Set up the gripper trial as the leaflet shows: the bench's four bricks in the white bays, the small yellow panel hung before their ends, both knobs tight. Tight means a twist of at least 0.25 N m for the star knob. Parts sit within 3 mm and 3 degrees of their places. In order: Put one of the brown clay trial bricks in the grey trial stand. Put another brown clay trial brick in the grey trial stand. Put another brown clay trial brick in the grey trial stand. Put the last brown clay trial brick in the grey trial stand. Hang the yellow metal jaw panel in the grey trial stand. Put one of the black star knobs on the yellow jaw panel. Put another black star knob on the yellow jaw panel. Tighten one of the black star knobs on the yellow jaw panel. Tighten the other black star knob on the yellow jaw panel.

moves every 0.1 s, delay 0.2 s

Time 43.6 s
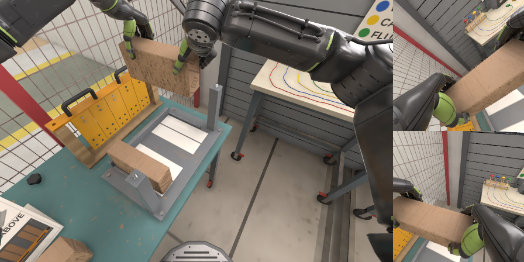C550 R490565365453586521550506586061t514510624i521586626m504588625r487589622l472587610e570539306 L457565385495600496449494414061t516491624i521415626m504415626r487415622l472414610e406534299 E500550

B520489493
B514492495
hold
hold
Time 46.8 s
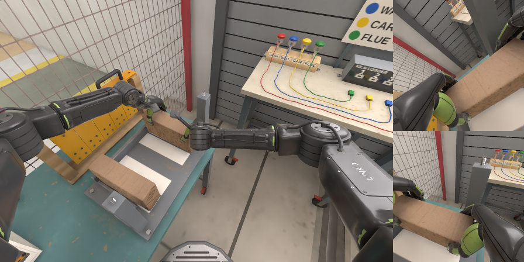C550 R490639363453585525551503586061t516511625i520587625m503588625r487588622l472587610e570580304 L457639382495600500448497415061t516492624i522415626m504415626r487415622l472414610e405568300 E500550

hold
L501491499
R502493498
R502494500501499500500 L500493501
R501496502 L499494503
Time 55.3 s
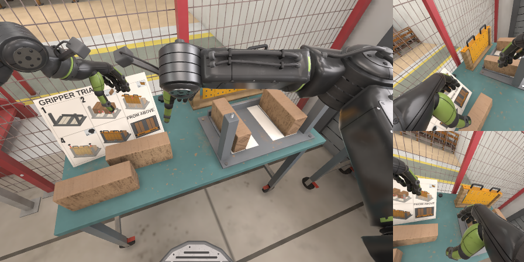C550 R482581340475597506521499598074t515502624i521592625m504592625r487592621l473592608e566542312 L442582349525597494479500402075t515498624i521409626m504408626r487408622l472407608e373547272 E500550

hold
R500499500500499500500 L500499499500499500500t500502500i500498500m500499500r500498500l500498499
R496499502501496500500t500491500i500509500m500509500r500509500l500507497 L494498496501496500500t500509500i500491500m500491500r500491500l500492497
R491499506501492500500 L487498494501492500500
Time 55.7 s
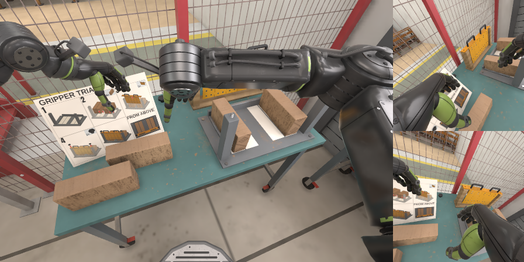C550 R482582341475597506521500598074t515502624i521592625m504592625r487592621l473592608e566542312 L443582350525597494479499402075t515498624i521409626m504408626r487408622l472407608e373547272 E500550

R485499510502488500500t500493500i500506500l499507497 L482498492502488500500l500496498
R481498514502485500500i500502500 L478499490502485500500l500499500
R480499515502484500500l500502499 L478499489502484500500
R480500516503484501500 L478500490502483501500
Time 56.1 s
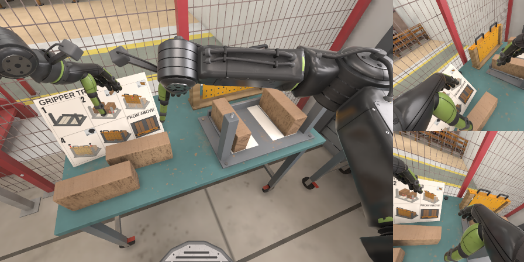C550 R477582344474597504507498600092t515493624i521600625m504600625r487600622l472599605e565543312 L436582348526597500494502400093t515507624i521399626m504399626r487399622l472400604e371547268 E500550

R479504515503483501500 L478502490503484501500
R480509515502484500500 L479508489502484500500
R482522513502486500500 L482521491502486500500
R486534509502489501500e491520502 L487533493501490501500
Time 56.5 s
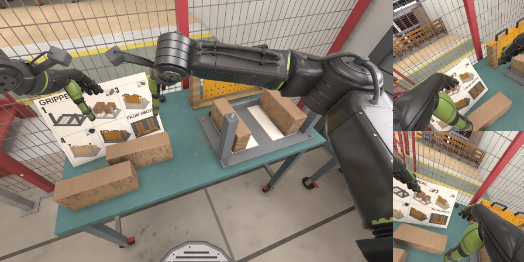C550 R467583352474596500482495598093t515493624i521601625m504600625r487601621l472600604e561545313 L426583344524596510518506402093t515507624i521399626m504399626r487399622l472400604e368548259 E500550

R492543504501494501500 L494541496500495501500
R498545500 L499544499
R500547498 L502547499
R500546498e497527497 L503547499
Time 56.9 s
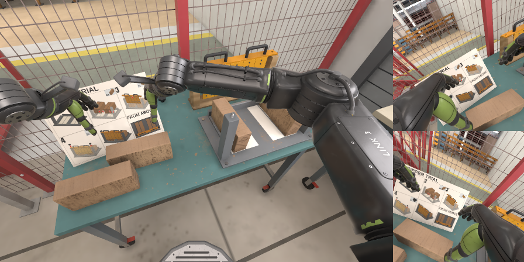C550 R462598356474596498469493595093t515493624i521601625m504600625r487601621l472600604e558553314 L421598342522596514531507405093t515507624i521400626m504399626r487399622l472400604e366551254 E500550

R499546498e496525496 L503546500
R499544497e493524496 L502544500
R499538497e492521496 L503538499
R499529497 L503529499
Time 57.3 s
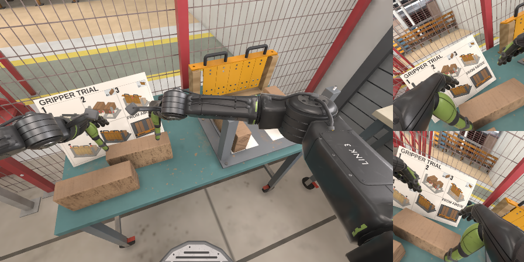C550 R461619355473596498469493595093t515493624i521601625m504600625r487601621l472600604e556565312 L421619342523596514530506405093t515507624i521400626m504399626r487399622l472400604e367556256 E500550

R500515498 L502515499
R501504499 L502504499
hold
hold
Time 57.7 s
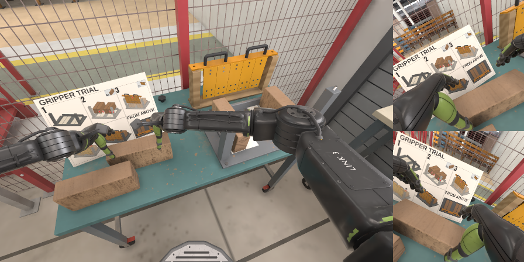C550 R460630355473596498469493595093t515493624i521601625m504600625r487601621l472600604e555573311 L422630342523596514531507405093t515507624i521400626m504399626r487399622l472400604e368560259 E500550

hold
hold
hold
L500498500
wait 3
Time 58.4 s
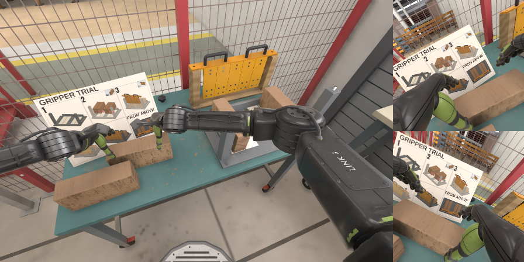C550 R460630355473596498470493595093t515493624i521601625m504600625r487601621l472600604e554573311 L422630343523596514531507405093t515507624i521400626m504399626r487399622l472400604e368560260 E500550

R501512501500499500500 L503512500e503502508
R502524502 L505525501e505506513
R502526501 L504526501501500500500
R501522500 L502522499
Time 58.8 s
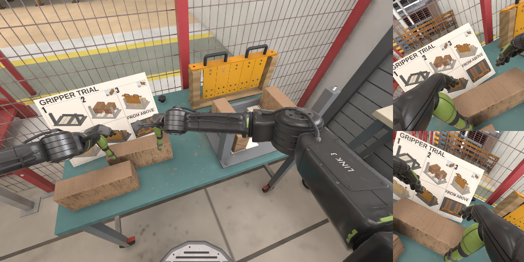C550 R460633356473596498469493595093t515493624i521601625m504600625r487601621l472600604e554574311 L422634343522596514531507405093t515507624i521400626m504399626r487399622l472400604e369560261 E500550

R501519498 L501518499
R501517498 L500517499
R501510499 L501510499
hold
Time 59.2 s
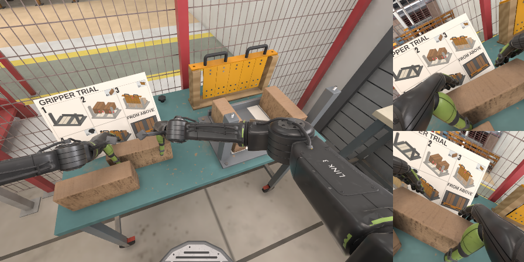C550 R461643356473596498469493595093t515493624i521601625m504600625r487601621l472600604e552580308 L423643343523596515531507405093t515507624i521400626m504399626r487399622l472400604e371564264 E500550

R501499499
hold
Rt500506500i500494500m500495500r500495500l500496502 Lt500495500i500504500m500504500r500505500l500502501
R501499499 L500499499
R501500499t500505500i500495500m500495500r500495500l500496502 L500500499t500495500m500504500r500505500l500502501
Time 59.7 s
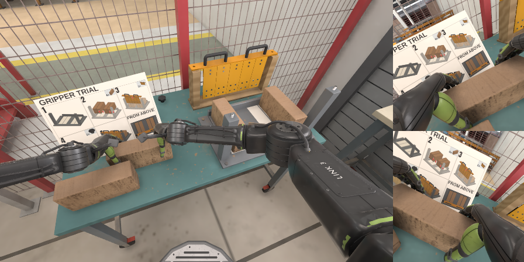C550 R461645356473596498469493595090t515494624i521599625m504599625r487600621l472600605e552582308 L423645343523596515531507405090t515506625i521401626m504400626r487400622l472400605e371565265 E500550

Rt500505500i500494500m500495500r500495500l500496502 L501501499t500496500i500503500m500504500r500505500l500502501
R501500499t500505500i500494500m500495500r500495500l500496502 Lt500495500m500504500r500505500l500502501
R501500499t500505500i500494500m500495500r500495500l500496502 L501500499i500503500m500505500r500505500l500503501
Rt500505500i500494500m500495500r500495500l500501500 Lt500496500i500503500m500505500r500505500l500503501
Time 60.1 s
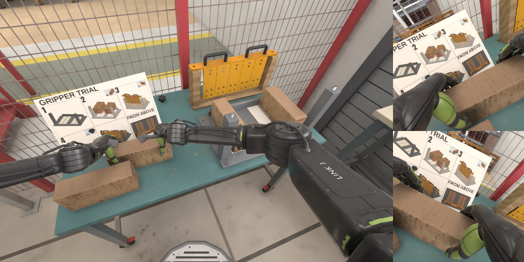C550 R461646356473596498469493595077t515501624i521592625m504593625r487593621l472595607e552582308 L423646343523596515531507405080t515500625i521405626m504405626r487406622l473402606e371565265 E500550

R500500498t500505500i500499500m500495500r500495500 L501500499t500496500m500505500r500505500l500502501
R500501498t500505500m500495500r500495500 L501500499t500496500i500503500m500505500r500505500l500509502
R501501498t500505500m500501500r501500500 L501500499t500496500m500505500r500505500l500511502
R501501498t500504500m500501500l500502499 L501500499t500501500i500503500m500505500r500505500
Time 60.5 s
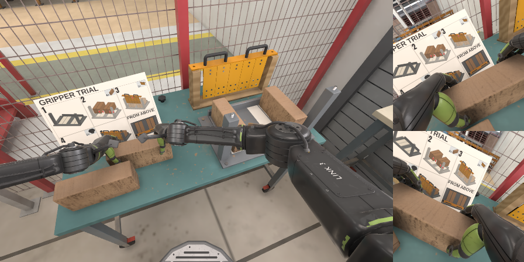C550 R461646356473596498469493595067t515507624i521589625m504588625r487588621l472595607e551582307 L423646343523596515531507405071t515495624i521408626m504411626r487413622l473406607e371566265 E500550

R501501498t500506500i500495500m500497500r500499500 Li500503500m499505500r500501500l500506500
R501501498t501519498i500487500m500492499r500496500 L501501499m499501500l499500500
Rt502532494i500480499m500488498r500494500l501491503 Li500503500r500499500l500499500
Rt503536492i499479499m500488498r500493500 Li500503500
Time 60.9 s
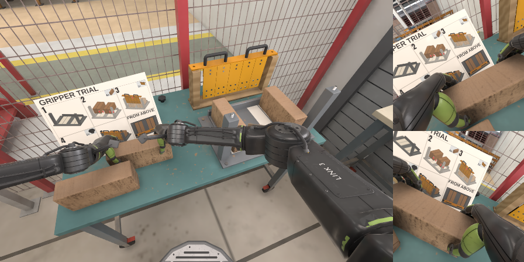C550 R461647356473596498469493595063t515510624i521588625m504588625r488588621l472597606e551582307 L423647344523596515531507405067t515496624i521412626m504416626r487416622l473417609e371566265 E500550

Rt503537491i499477498m500486498l500492503
Rr500493500l500497501 Li500503500
Rm500486498
Rl502499500 Lt500498500i500499500l500501500
Lt501484500i500506500m500504499r500502500l500502501
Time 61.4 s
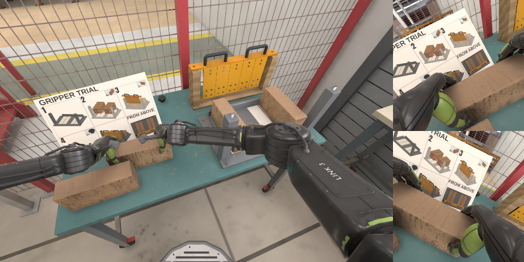C550 R461647356473596498468493595061t515512624i521588625m504587625r487587621l472589609e551582307 L423647343523596515531507405066t515496624i521415626m504415626r487415622l473415609e371566265 E500550

L501499498t501470497i500513499m501508499r500504500l500503501
Lt502461494i499519498m501511498r500505500
Lr500505500
Lt502462492i499521497m500514497r500506500
hold
R501499498 L500498499
R501497498 L500495498m500513498
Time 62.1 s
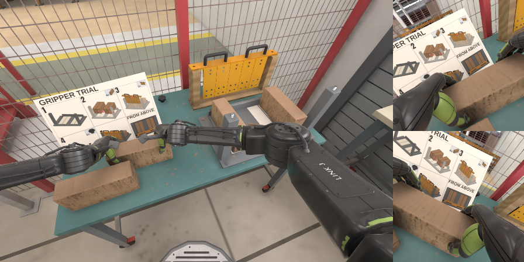C550 R461647356473596498468493595061t516512624i521588625m504587625r487587621l472590609e551582307 L423647343523596514530507405061t515492625i521416626m504416625r487416622l473415609e371566265 E500550

R501492498 L500490498
R501485498e501490504 L501483498
R501474499t502537491 L501473499
R502461500t503538490m500488498r500495500l500497501 L501460500
R502450501 L501444500
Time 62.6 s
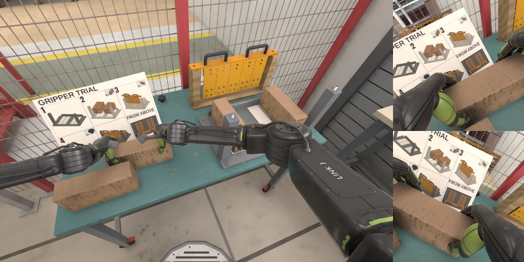C550 R461646355474596497468494595061t515511625i521587625m504587625r487587622l472589609e552581306 L424646341523596513530506405061t515492625i521416626m503416626r487416622l472416609e371565263 E500550

R503438501 L501437499
R503433501e504466509 L501436500
R503433502e502465508 L501436500501499500500
R502435502e501466506 L501435500
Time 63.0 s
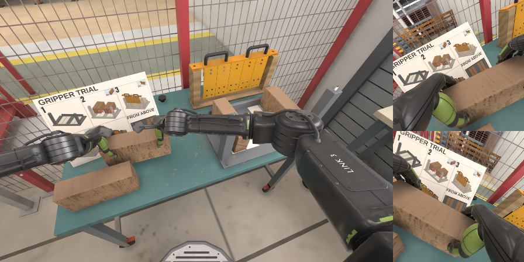C550 R461630354473596497468494595061t515510625i521586625m504587625r487587622l471588610e556573309 L424630341522596514530506405061t515493625i520417626m503417626r487416622l473416609e369559258 E500550

R502434502e499465505 L501434500
R502434501e497465504 L501434499
R503433501e497466502 L501434499e501488500
R503434501e496467500 L502435499e501485503
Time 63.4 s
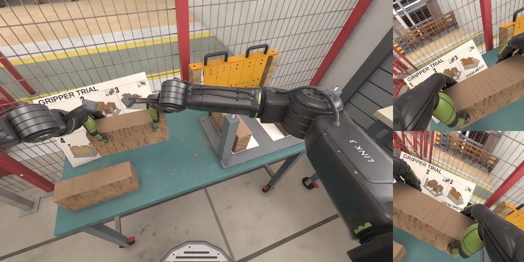C550 R461607354474596497468494595061t515510625i521586625m504586625r487587622l471588610e557560312 L424607341522597513531506405061t515493625i520417626m503417626r487416622l473416609e368553255 E500550

R504433502502502501500e495466499 L502434500e501484506
R509438503502506500500e496469498 L505439506501504499500e504487512
R516440506502511500500e498469497 L510443517501509499500e508487522
R522449509502515501500e501472496 L516452526501513500500e511486530
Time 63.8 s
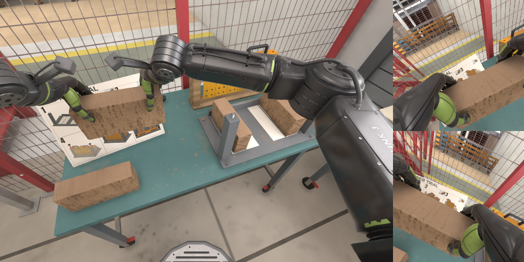C550 R461581355474596497469494595061t515510624i521586625m504586625r487587622l471588610e557544312 L424580342522597514530507405061t515493625i520417626m503417626r487417622l473416609e368547257 E500550

R527464511501518501500e503479496 L520465533501516500500e514489534
R528476512501519500500e502485497 L522477536501518500500e517493535
R527484511502520500500e501489498 L522485537501519500500e519495534
R525487509502520500500e499491498 L521489536501518500500e521497535
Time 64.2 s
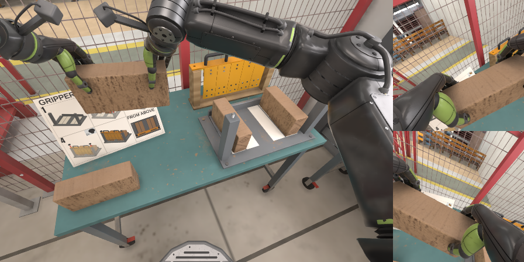C550 R470566359474596503490494599061t514510624i521586625m504586625r487586622l471588610e559536311 L431566355525597508509506401061t515493625i520417626m503417626r487417622l473416610e374542271 E500550

R523490508501520500500e497493499 L522490535501518500500e526498535
R523490508501520500500e495494499 L523490535501518499500e530499537
R523491508501520500500e494494499 L524491535501518499500e536500539
R521491508502518499500e493494499 L523491532502516500500e538500536
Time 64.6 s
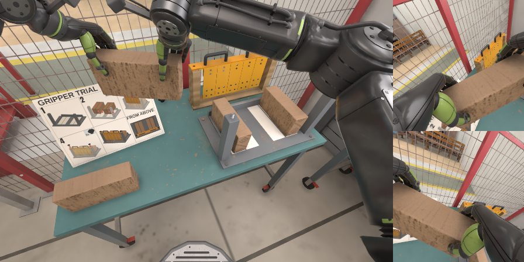C550 R478565363475596509514494599061t514510624i521586625m504586625r487587622l471588610e560534310 L439565369526597501484506401061t516493625i520417626m503417626r487417622l473417610e382542282 E500550

R517492506502515499500e492496499 L519491526502513500500e535499530
R512491503501511500500e492498500 L512490516501509500500e528498520
Re494498500 L504490505e516499510
L499491498e508496505
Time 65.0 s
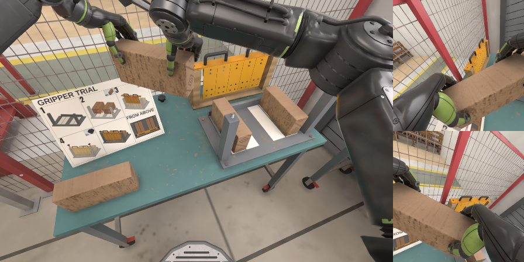C550 R485565368478596516538493592061t514510624i521586625m504586625r487587622l471588610e558532309 L449565383526596495460506409061t516493625i520417626m503417626r487417622l473417610e395542296 E500550

hold
hold
hold
B501500497
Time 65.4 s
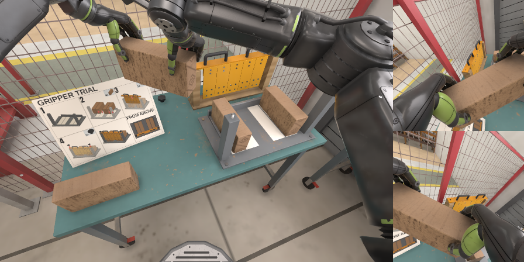C550 R486565368479596516542494591061t514510624i521586625m504586625r487586622l471588610e558532309 L450565385526596494456506410061t516493625i520417626m503417626r487417622l473417610e398541298 E500550

B504502490
B508504479
B513506467
B517507457
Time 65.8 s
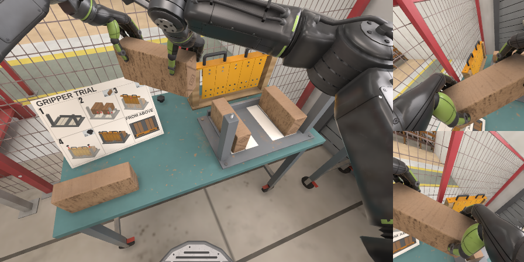C550 R486565368479596516542494591061t514510624i521586625m504586625r487586622l471588610e558532310 L450565385526596494456506410061t516493625i520417626m503417626r487417622l473417610e398541298 E500550

B521508448
B525509439
R506491497 B528510432
L501490497 B529511427
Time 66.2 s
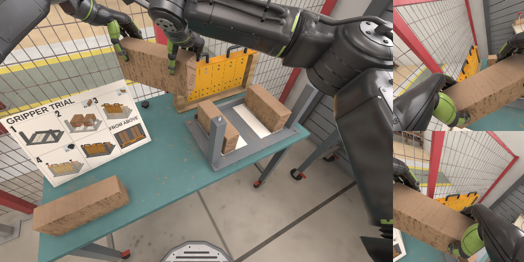C550 R486565369479596516542494591061t514510624i521586625m504586625r487586622l471588610e558533310 L451565385526596494456506410061t516493625i520417626m503417626r487417622l473417610e399541299 E500550

B530512425
B531512422
B531511423
B530511424
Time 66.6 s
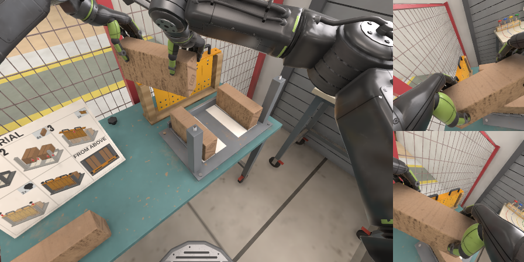C550 R486565368479596516542494591061t514510624i521586625m504586625r487586622l471588610e558533309 L451565385526596494456506410061t516493625i520417626m503417626r487417622l473417610e399541298 E500550

B529511426
B528511431
B525510438
B521508446
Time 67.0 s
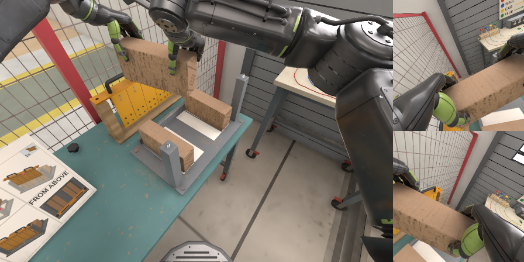C550 R486565368479596516542494591061t514510624i521586625m504586625r487587622l471588610e558532309 L451566385526596494456506410061t516493625i520417626m503417626r487417622l473417610e399541297 E500550

B518507455
B514506466
B509504476
B504502488
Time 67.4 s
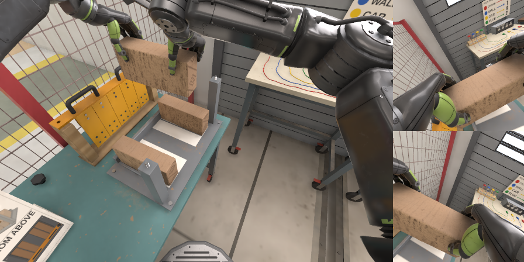C550 R486565368479596516542494591061t514510624i521586625m504586625r487587622l471588610e558532308 L451566384526596494456506410061t516493625i520417626m503417626r487417622l473417610e398541297 E500550

hold
hold
hold
hold
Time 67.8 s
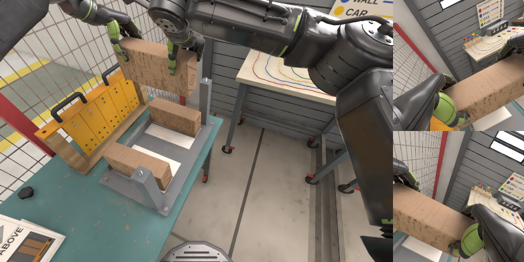C550 R486565368479596516542494591061t514510624i521586625m504586625r487587622l471588610e558532309 L451565384526596494456506410061t516493625i520417626m503417626r487417622l473417610e398541297 E500550

hold
R502506497501500500500 L501506497501500500500
R502519495 L500519496
R500532494502501499500 L499533496501500499500
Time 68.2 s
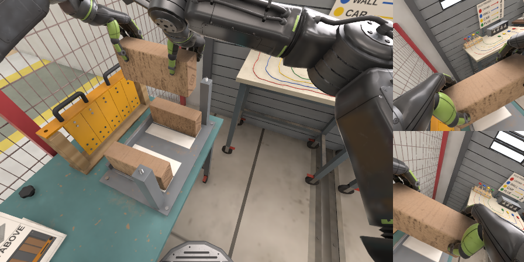C550 R486565368479596516542494591061t514510624i521586625m504586625r487586622l471588610e558532309 L451565385526596494456506410061t516493625i520417626m503417626r487417622l473417610e399541298 E500550

R500537494e497522504 L499538497502500498500
R500542493502500498500e495524504 L499543496502500498500
R501541494503500498500e495523503 L499541496503500498500
R500540494504501499500 L499539496504500499500
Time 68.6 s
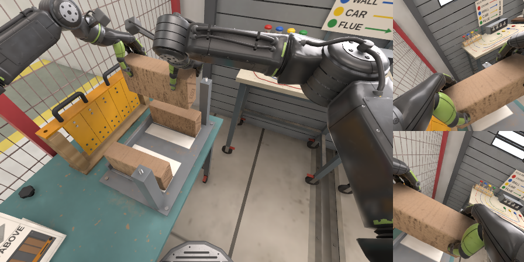C550 R485580367480596518542492590061t514510624i521586625m504586625r487586622l471588610e558541311 L450581384527596495456508411061t516493625i520417626m503417626r487417622l472417610e395550296 E500550

R500539493504501499500e494521501 L499538496504500499500
R500538493504500498500e491522500 L499538495504499498500e499524496
R500536493505500498500e490524499 L498537495505499498500e500524496
R499534493506500498500e489523499 L498534496506499498500e502523497
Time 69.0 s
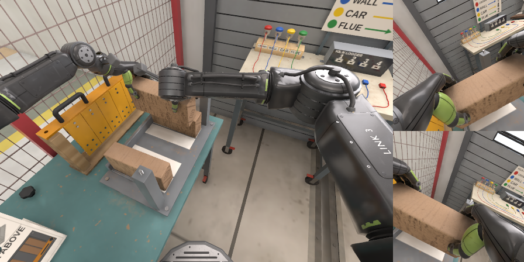C550 R485602367482596522543488590061t515510624i521586625m504586625r487586622l471588610e557551311 L450603383529596499455512412061t516493625i520417626m503417626r487417622l472417610e392560293 E500550

R500535493506500498500e487523498 L498534496506499497500e503524497
R500536493505500498500e487524497 L498535496506499497500e504525496
R500533494506500498500e485523496 L498533496506499498500e507527498
R500527494505500498500e486520495 L499526497505499498500e508523498
